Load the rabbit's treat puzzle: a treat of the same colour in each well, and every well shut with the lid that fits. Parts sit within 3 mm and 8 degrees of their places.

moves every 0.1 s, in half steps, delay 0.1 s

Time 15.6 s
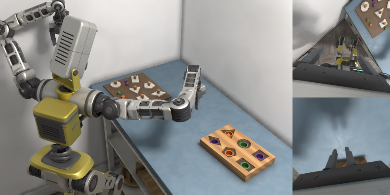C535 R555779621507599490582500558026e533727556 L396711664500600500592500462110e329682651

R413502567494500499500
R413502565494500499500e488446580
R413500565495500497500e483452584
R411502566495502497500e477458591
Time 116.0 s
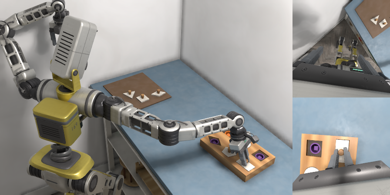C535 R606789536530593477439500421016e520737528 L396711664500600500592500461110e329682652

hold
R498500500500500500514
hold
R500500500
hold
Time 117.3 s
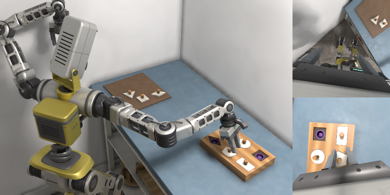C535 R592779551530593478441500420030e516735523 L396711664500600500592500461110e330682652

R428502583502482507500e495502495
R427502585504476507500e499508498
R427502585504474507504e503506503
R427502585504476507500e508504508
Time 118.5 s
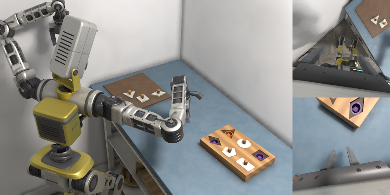C535 R545779605522598498490500401034e526738537 L396711664500600500592500461110e329682652

R426502580500476508500
R426502580500476508500
R426500580500476508500
R428500581500476508500
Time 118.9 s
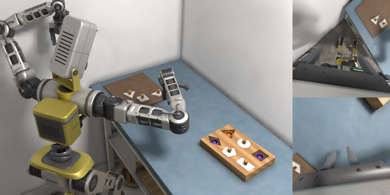C535 R530780621518598501506500400034e532739550 L396711664500600500592500461110e329682652

R428500581500474508500
R427500578498474508500e509502601 Le500502500
R429500579498476508500
R428500581499476506500
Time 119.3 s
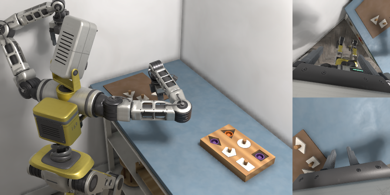C535 R512779640511599503527500404034e536741578 L396711664500600500592500462110e329682652

R427502578499476506500
R427500578498476508500
R427500578498476508500
R427500578498474508500e464492592
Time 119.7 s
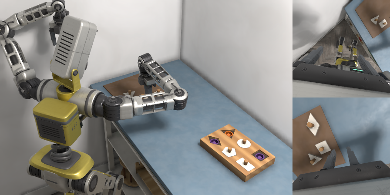C535 R496779658505600502544500410034e531742601 L396711664500600500592500461110e329682652

R429502579499476506500e459480589
R429506579499480504500e450480584 Le498498501
R434516574499486504500
R443526564500492502500
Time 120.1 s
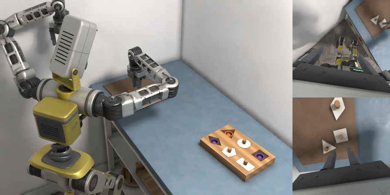C535 R482780673501600501557500418034e523739616 L396711664500600500592500461110e329681652

R460530545500496502500
R480530524
R494528509502500500500
R500526502
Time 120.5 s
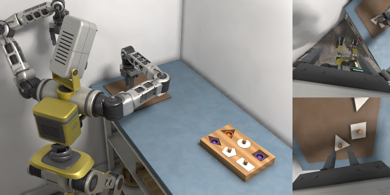C535 R473787683500600500561500421034e515742626 L396711664500600500592500461110e329681652

R500518500
hold
hold
hold
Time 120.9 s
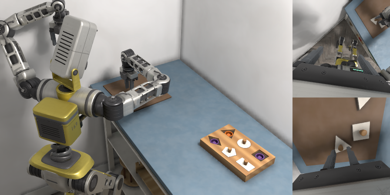C535 R473790684500600500561500421034e515743625 L396711664500600500592500461110e329681652

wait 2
R500516502
R499530504
R499534504
R500526502
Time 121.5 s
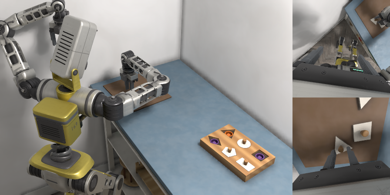C535 R473793684500600500561500421034e515745625 L396711664500600500592500461110e329682652

R500516500
hold
hold
R500500500500500500479
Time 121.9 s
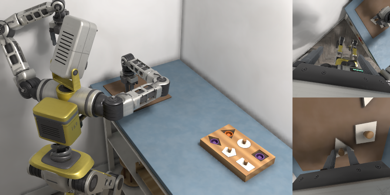C535 R473797684500600500561500421034e515746625 L396711664500600500592500461110e329682652

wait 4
R500500500500500500495
hold
hold
R502478499500500500504
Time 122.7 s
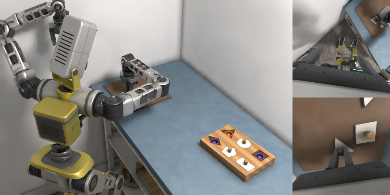C535 R473797684500600500561500421017e515746625 L396711664500600500592500461110e329682652

R505454497
R516434487
R533424475
R556434458
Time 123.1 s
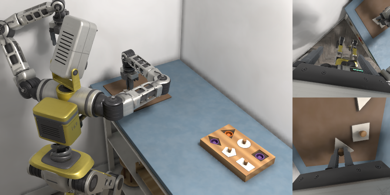C535 R474788683500600500561501421016e516743624 L396711664500600500592500461110e329682652

R571456446498502500500
R582478438498504500500
R584490437500506500500
R585498435500506500500
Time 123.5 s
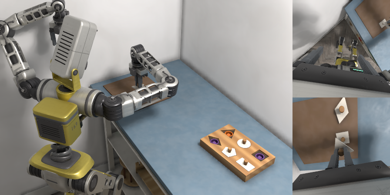C535 R489778672500600500560500420016e526739612 L396711664500600500592500461110e329682652

R584500437498504500500
R586500437498504500500
R586500437500506500500
R585500435500506500500
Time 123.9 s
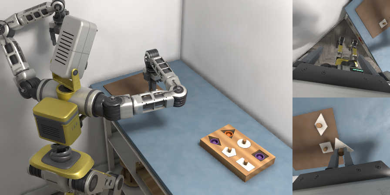C535 R510777656500600500556500417016e535740588 L396711664500600500592500461110e329682652

R585500435498506500500
R584500437
R586500437500504500500
R586500437500506498500
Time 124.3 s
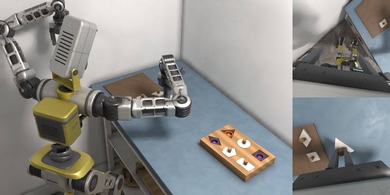C535 R526777644499600500553500415016e536740574 L396711664500600500592500461110e329682652

R586500437500506498500
R584500437500506500500
R585500435500506500500
R587500435
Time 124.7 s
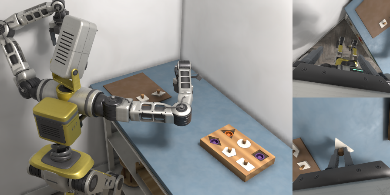C535 R545777630499600500549501413016e535740560 L396711664500600500592500461110e329682652

R586500437498504500500
R584500437498506500500
R584500437500506498500
R585500435500506498500
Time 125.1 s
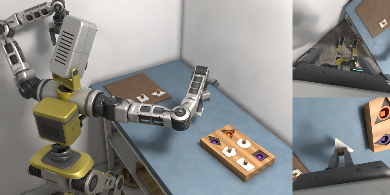C535 R566777614499600500546500411016e533739552 L396711664500600500592500461110e329682652

R586500437
R586504437500504500500
R584508439499506498500
R576514443499504498500
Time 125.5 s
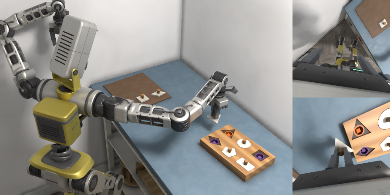C535 R585778599499600501542501409016e533739553 L396711664500600500592500461110e329682652

R564520452
R542526471
R519526488
R507524498
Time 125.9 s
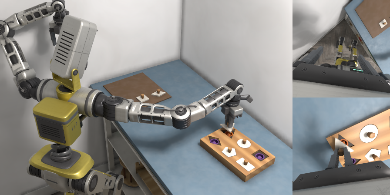C535 R596782591499600500541500409016e534740557 L396711664500600500592500461110e329682652

R502522500
hold
hold
R500500500
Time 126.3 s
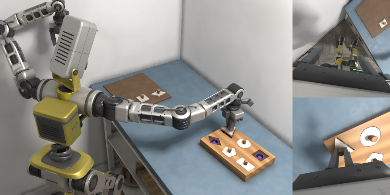C535 R597786590500600500541500409016e534740557 L396711664500600500592500461110e329682652

hold
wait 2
R499500496
R498500493
hold
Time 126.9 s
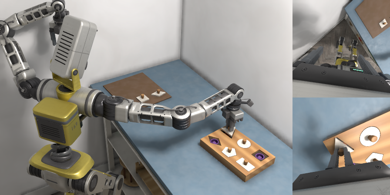C535 R597786590500600500541500409016e534740556 L396711664500600500592500461110e329682652

R499500498
hold
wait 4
R502502500
R502506500500498500500
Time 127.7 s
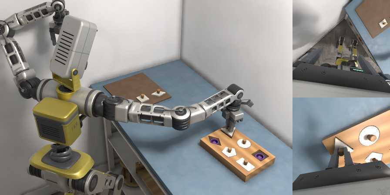C535 R597786589500600500541500409016e534740555 L396711664500600500592500461110e329681652

R500510500
R500510500
R500510500
R500510500
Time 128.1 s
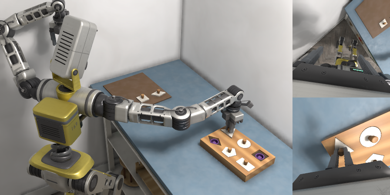C535 R597788589500600500542500409016e534741555 L396711664500600500592500461110e329682652

R500508500
hold
hold
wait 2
R500500500500500500513
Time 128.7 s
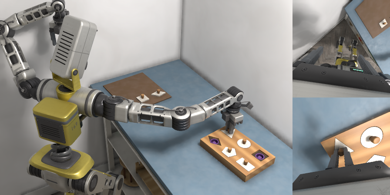C535 R597790589500600500542500409016e534741555 L396711664500600500592500461110e329682652

hold
hold
hold
R498490501
R497470503
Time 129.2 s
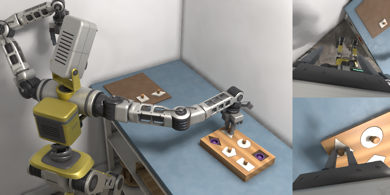C535 R597790589500600500542500409029e534741555 L396711664500600500592500461110e329682652

R485456519
R462456546500498500500
R442468568500492500500
R433484578500486500500
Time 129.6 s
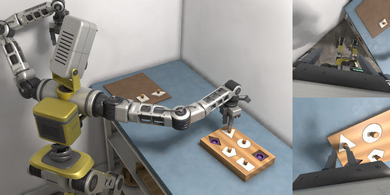C535 R591781596500600500543500410029e534740554 L396711664500600500592500461110e329681652

R430494581500478502504
R430498581500474502500
R430500581500472500500
R429502583502470500500
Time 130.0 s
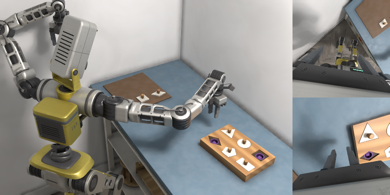C535 R578779612500600500556499417033e534740557 L396711664500600500592500461110e329681652

R429502583501472502500
R430500581500472502500
R430500581500472500500
R430500581500472500500e505500555
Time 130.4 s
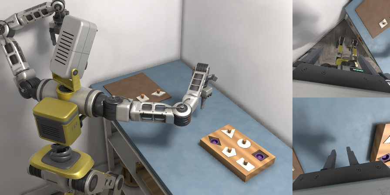C535 R562780630500600500572500431033e536742565 L396711664500600500592500461110e329681652

R430500581500470500500
R432498582502470500500
R430500581500472502500
R430500581500472500500
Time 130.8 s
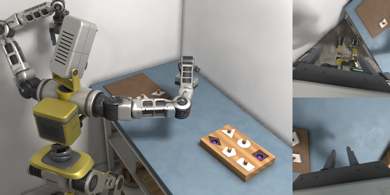C535 R547780648500600500586500449033e536742579 L396711664500600500592500461110e329682652

R430500581500472500500
R432500582502472500500
R432502582502472500500
R430506581500472500500
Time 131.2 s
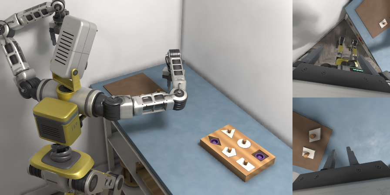C535 R532780666500600500595500468033e533743596 L396711664500600500592500461110e329682652

R433514576500476500500
R442524568500484500500
R459530549502492500500
R479532528
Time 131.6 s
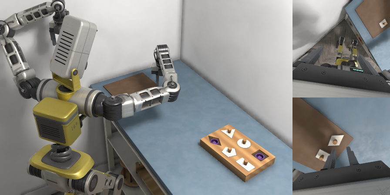C535 R516783684500600499599500486033e524744615 L396711664500600500592500461110e329682652

R491530510
R498524501500500500500
R500518500
hold
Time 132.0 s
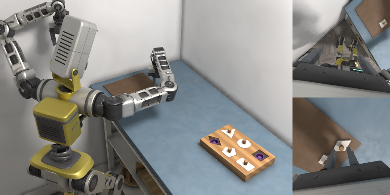C535 R514789686500600500599500487033e523746616 L396711664500600500592500461110e329682652

hold
hold
hold
hold
R500514498
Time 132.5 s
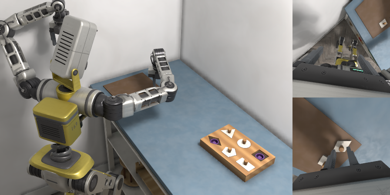C535 R514790686500600500599500487033e523747615 L396711664500600500592500461110e329682652

R501530496
R501534496
R500528498
R498514500
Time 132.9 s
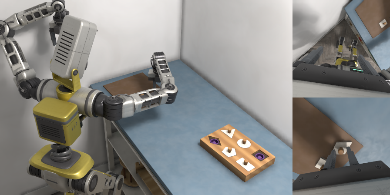C535 R514796685500600500599500487033e523750614 L396711664500600500592500461110e329682652

hold
R500500500
R500500500500500500479
hold
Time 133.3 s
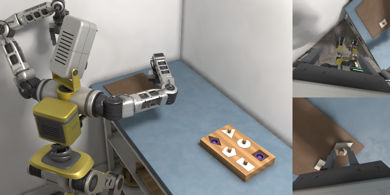C535 R514797685500600500599500487022e523750614 L396711664500600500592500461110e329682652

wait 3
R500500500500500500495
hold
hold
R500478500500500500504
R503454497
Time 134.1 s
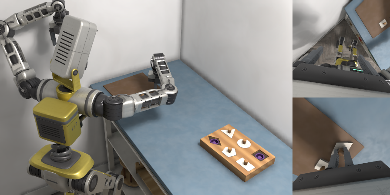C535 R514795685500600500599500487016e523749614 L396711664500600500592500461110e329682652

R513430481500502500500
R525422459500504500500
R537436435500512500500
R548458417500522500500e540474422
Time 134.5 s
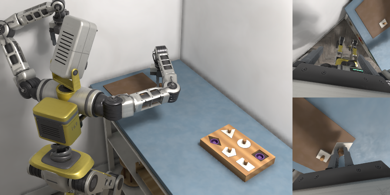C535 R518781679500600501599500484016e526745611 L396711664500600500592500461110e329682652

R553480406500528502500e539480405
R555492405500532502500e533488403
R555500405498534500500
R555500405498532500500
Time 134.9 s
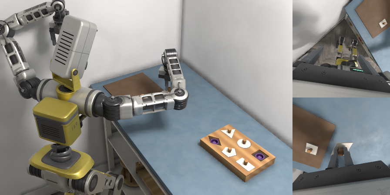C535 R530777659500600501593500463016e534741591 L396711664500600500592500461110e329681652

R556500403498532500500
R556500403500534502500
R555500405500534502500
R555500405498532500500
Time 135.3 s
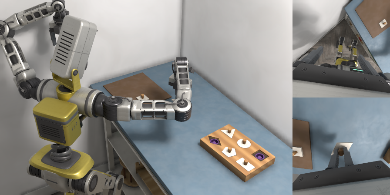C535 R542777637500600501580501441016e536741570 L396711664500600500592500461110e329682652

R555500405498532500500
R555500405500532500500
R555500405500532500500
R555500405500532500500
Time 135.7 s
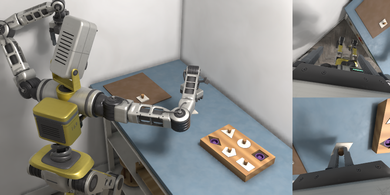C535 R555777614500600500561501421016e531739548 L396711664500600500592500461110e329682652

R555500405500534500500
R555500405498534500500
R557502405498532500500
R555506405500530500500
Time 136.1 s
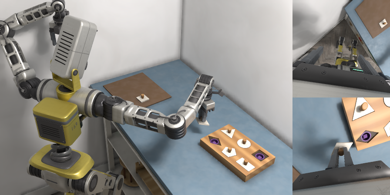C535 R566777595499600500542500409016e527737538 L396711664500600500592500461110e329682652

R551514412500522498500
R544520422499514498500
R529524450498508500500
R515528475
